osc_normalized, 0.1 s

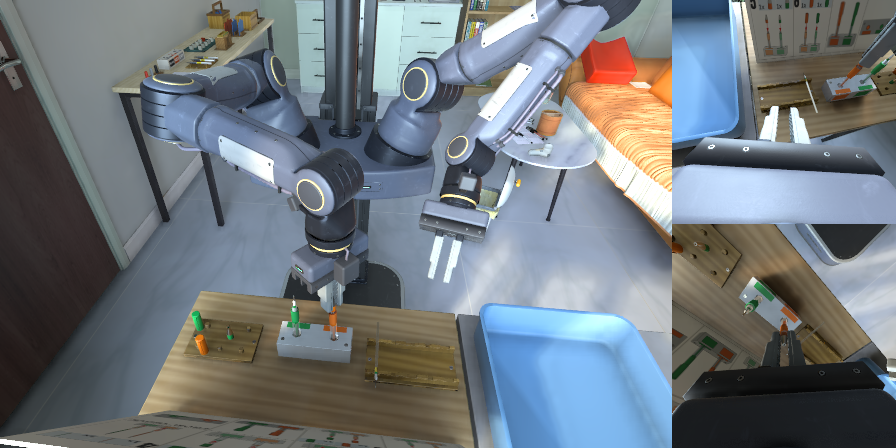R 553 32 911, 1 1 -100, -73 68 0, 10. L 470 212 907, 74 -21 -64, -27 -96 0, 15. Base. Camera 968 84 1401, -78 -8 -62, -11 99 0

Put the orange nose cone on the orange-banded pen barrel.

[0.019, 0.007, 0.001, 0.000, 0.000, 0.000, 0.87, 0.000, 0.000, 0.000, 0.000, 0.000, 0.000, 0.72, 0.000, 0.000, 0.000]
